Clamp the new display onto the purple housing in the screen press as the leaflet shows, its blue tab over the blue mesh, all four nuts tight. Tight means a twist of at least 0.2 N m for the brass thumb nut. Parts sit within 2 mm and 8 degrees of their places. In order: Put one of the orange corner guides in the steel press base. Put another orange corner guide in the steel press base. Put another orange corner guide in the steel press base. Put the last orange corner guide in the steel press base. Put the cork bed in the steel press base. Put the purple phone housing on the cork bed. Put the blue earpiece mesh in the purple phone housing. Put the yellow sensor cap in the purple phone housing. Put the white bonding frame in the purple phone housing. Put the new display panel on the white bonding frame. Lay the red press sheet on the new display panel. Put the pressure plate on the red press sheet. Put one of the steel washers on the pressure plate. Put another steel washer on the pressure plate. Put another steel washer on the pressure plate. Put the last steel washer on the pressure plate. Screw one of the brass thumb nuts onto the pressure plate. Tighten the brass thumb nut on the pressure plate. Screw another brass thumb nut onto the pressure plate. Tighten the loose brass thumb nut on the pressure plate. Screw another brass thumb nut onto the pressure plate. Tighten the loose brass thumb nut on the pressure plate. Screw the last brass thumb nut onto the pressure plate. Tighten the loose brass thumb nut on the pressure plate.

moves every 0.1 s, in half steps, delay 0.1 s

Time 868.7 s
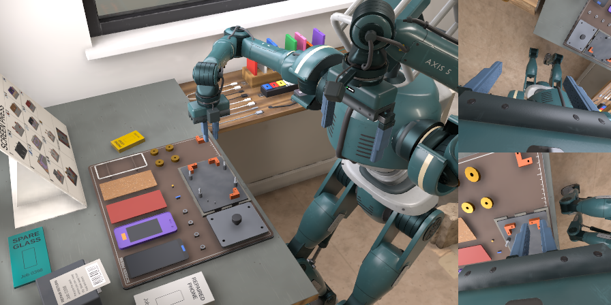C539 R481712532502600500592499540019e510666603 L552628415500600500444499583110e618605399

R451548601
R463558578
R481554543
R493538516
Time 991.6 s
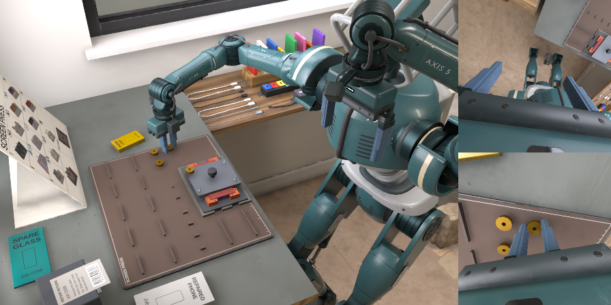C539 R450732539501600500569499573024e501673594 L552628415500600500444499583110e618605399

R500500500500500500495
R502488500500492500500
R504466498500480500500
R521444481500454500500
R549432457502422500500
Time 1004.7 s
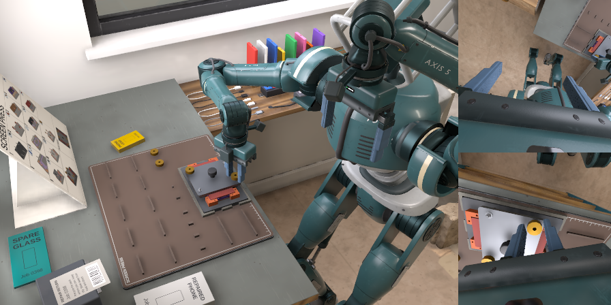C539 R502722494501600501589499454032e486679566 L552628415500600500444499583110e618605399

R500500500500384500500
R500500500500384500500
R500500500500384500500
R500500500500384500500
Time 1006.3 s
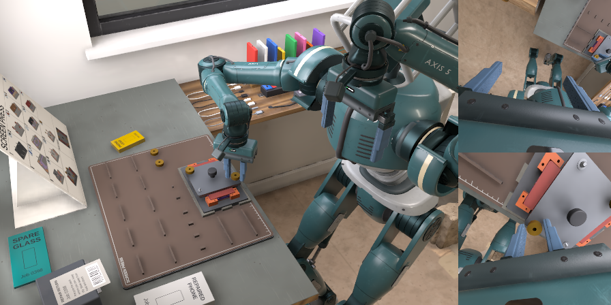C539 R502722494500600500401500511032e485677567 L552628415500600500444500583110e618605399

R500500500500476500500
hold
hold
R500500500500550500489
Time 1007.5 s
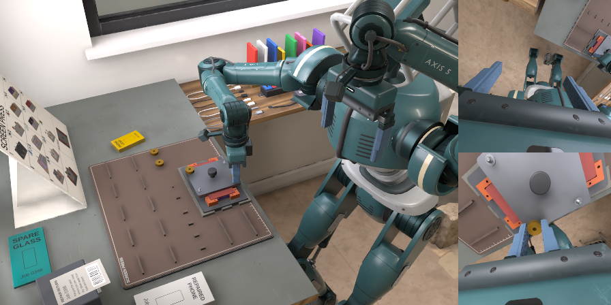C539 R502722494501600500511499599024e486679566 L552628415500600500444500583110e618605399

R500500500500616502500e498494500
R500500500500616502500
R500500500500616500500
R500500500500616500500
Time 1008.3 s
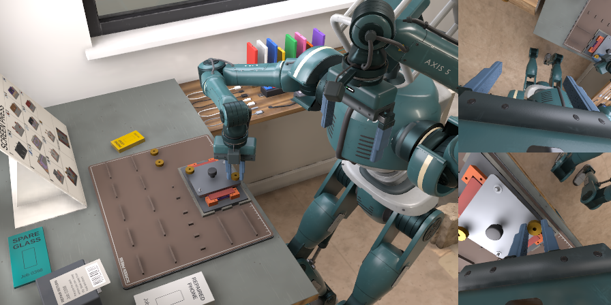C539 R502722494501600501595499470024e486680566 L552628415500600500444500583110e618605399

R500500500500616502500
R500500500500616500500
R500500500500618500500e500496502
R500500500500618500500
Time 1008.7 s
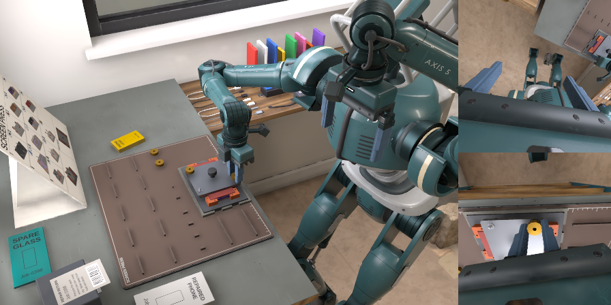C539 R502722494501600501538500407024e486680566 L552628415500600500444499583110e618605399

R500500500500616500500
R500500500500616502500
R500500500500616502500
R500500500500618500500
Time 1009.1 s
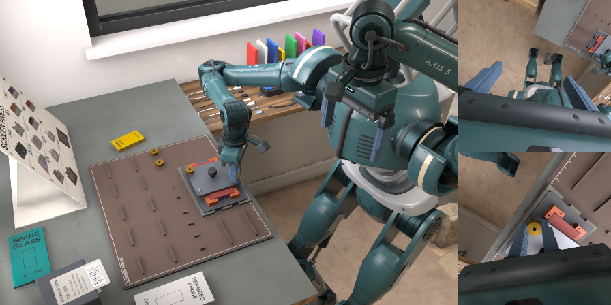C539 R502722494501600501452501412024e486681566 L552628415500600500444499583110e618605399

R500500500500608500500
R500500500500568500500
R500500500500524500500
hold
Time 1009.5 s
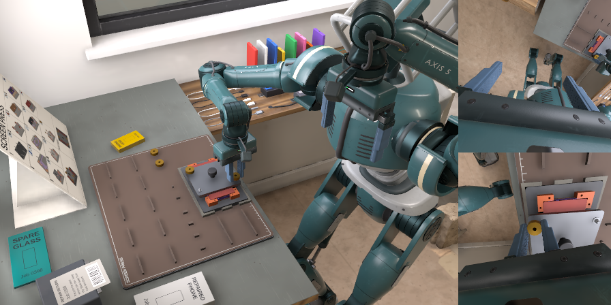C539 R502722494501600501415501448024e486682566 L552628415500600500444499583110e618605399

hold
R500500500500450500508
R500500500500402500500e498490502
R500500500500386500500
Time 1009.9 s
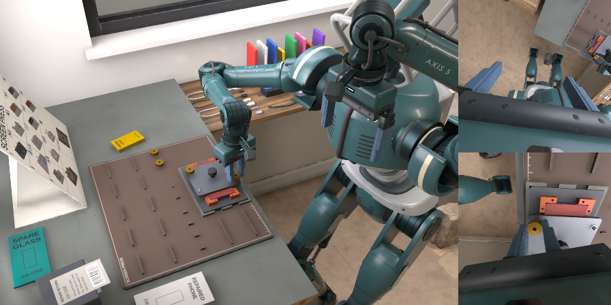C539 R502722494501600501439501421032e486681566 L552628415500600500444500583110e618605399

R500500500500384500500
R500500500500382500500
R500500500500382500500
R500500500500384500500
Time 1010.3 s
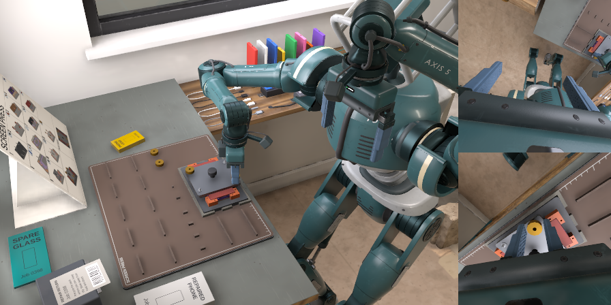C539 R502722494500600501522501403032e486680566 L552628415500600500444499583110e618605399

R500500500500384500500
R500500500500384500500
R500500500500384500500e500490502
R500500500500384500500
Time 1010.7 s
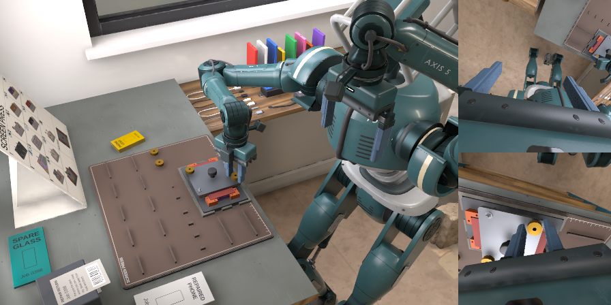C539 R502722494500600501589500455032e486680566 L552628415500600500444499583110e618605399

R500500500500384500500
R500500500500384500500
R500500500500384500500
R500500500502382500500
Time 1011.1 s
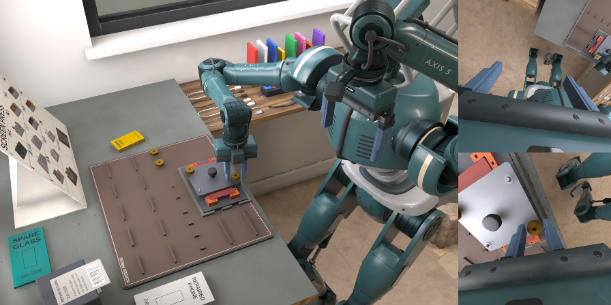C539 R502722494500600500592500539032e486679567 L552628415500600500444499583110e618605399

R500500500502382500500
R500500500500384498500
R500500500500384498500e500492502
R500500500500384500500
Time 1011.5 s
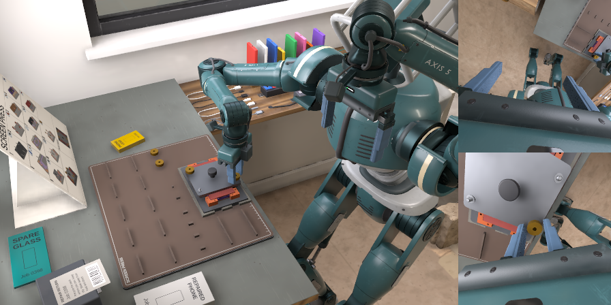C539 R502722494501600501528499596032e486678566 L552628415500600500444500583110e618605399

R500500500500384500500
R500500500500384500500
R500500500500384500500
R500500500500384500500
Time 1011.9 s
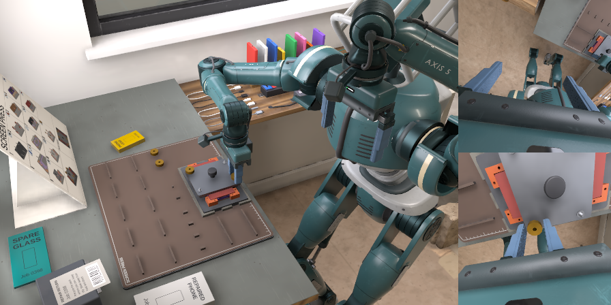C539 R502722494501600500444500583032e486678567 L552628415500600500444500583110e618605399

R500500500500382500500
R500500500500382500500
R500500500500392500500e500494500
R500500500502434500500
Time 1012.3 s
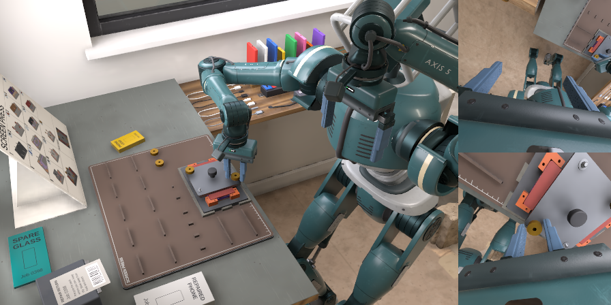C539 R502722494501600500401501511032e486678567 L552628415500600500444500583110e618605399

R500500500502476500500
R500500500500496500500
hold
R500500500500510500489
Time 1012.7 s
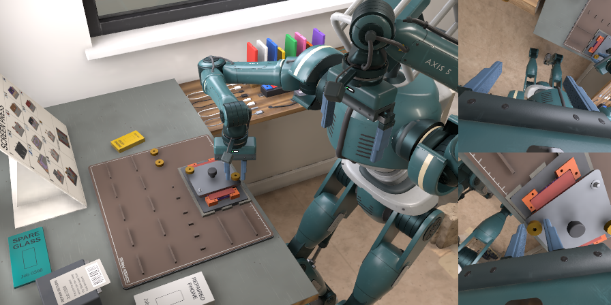C539 R502722494501600501400501501032e486677567 L552628415500600500444500583110e618605399

R500500500500550500500
R500500500500592502500
R500500500500612502500
R500500500500616500500e498496502
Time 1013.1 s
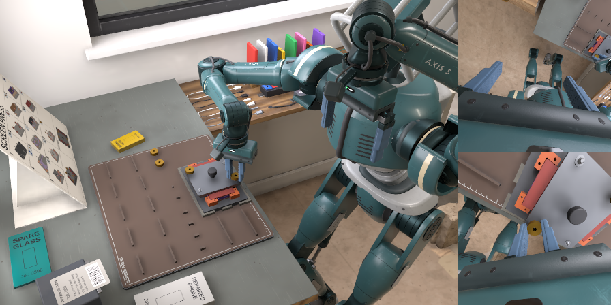C539 R502722494500600501417500555024e486678566 L552628415500600500444499583110e618605399

R500500500498616500500
R500500500500616500500
R500500500500616500500
R500500500500618502500
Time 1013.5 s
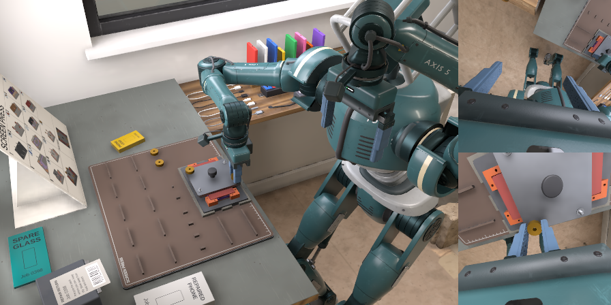C539 R502722494501600501489499599024e485678566 L552628415500600500444499583110e618606399

R500500500500618502500
R500500500500616500500
R500500500500616500500
R500500500500616500500
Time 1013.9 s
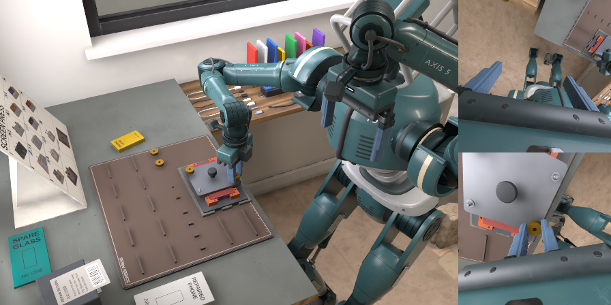C539 R502722494501600501570499571024e485679566 L552628415500600500444500583110e618606399

R500500500500616500500
R500500500500616502500e500496502
R500500500500616502500
R500500500500616500500
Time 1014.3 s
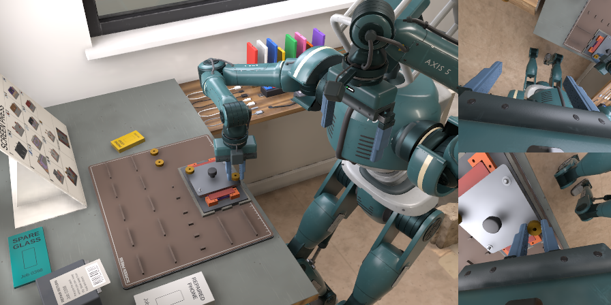C539 R502722494501600501600499492024e486679566 L552628415500600500444499583110e618605399

R500500500500618500500
R500500500500618500500
R500500500500616502500
R500500500500616502500
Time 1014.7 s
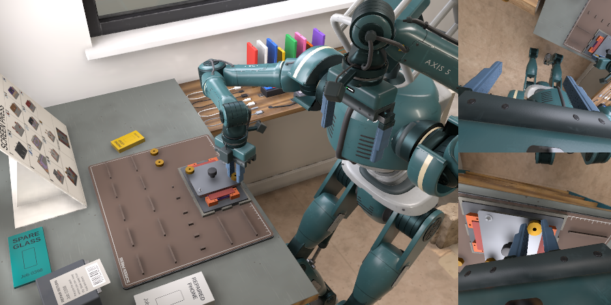C539 R502722494501600501557500418024e486680566 L552628415500600500444499583110e618605399

R500500500500616500500
R500500500500616500500e500496502
R500500500500616500500
R500500500500618500500
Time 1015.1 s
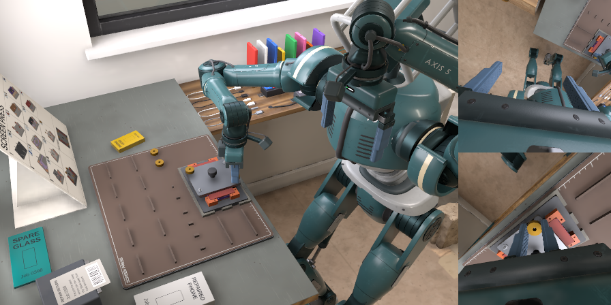C539 R502722494501600500473501404024e486680566 L552628415500600500444500583110e618605399

R500500500500616500500
R500500500500608502500
R500500500500568502500
R500500500500526500500
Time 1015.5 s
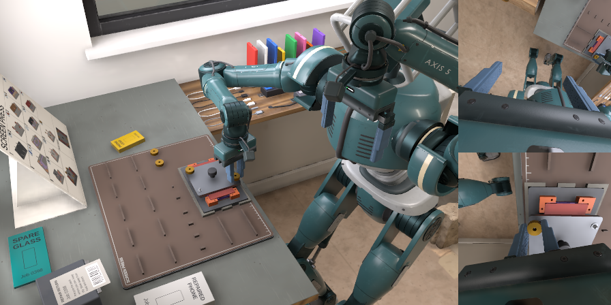C539 R502722494500600500416501446024e486681566 L552628415500600500444499583110e618605399

hold
hold
hold
R500500500500450500508
R500500500500402500500
